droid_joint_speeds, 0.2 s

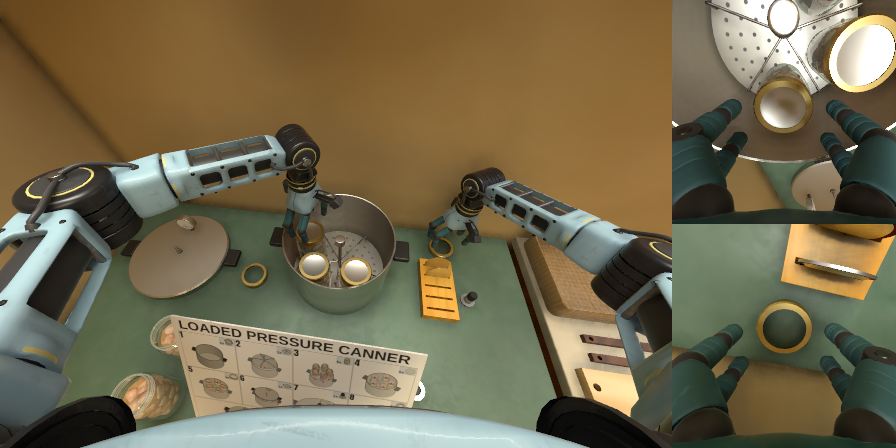R joints 61 46 -78 68 -105 74 107, 537 -336 67, 0 0 -100, -8 100 0, 76, tips 18 -46 131, 19 46 131, -19 46 131, -19 -46 131. L joints 82 24 -91 85 -97 84 -145, 505 70 189, 1 0 -100, -90 44 -1, 78, tips 19 47 131, 19 -47 131, -19 -47 131, -19 47 131. Torso joints 751. Base. Head 0 53. Camera 129 -1 682, 60 0 -80, 0 -100 0

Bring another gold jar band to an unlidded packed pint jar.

[-0.01, 0.01, 0.00, 0.02, 0.00, 0.01, 0.03, 0.32, 0.000, 0.000, 0.000, 0.000, 0.000, 0.000, 0.000, 0.000, 0.000, 0.000, 0.000, 0.000, 0.15, 0.02, 0.11, 0.03, 0.12, 0.18, 0.00, 0.29, 0.000, 0.000, 0.000, 0.000, 0.000, 0.000, 0.000, 0.000, 0.000, 0.000, 0.000, 0.000, 0.000, 0.000, 0.000, 0.00, 0.00, 0.00]
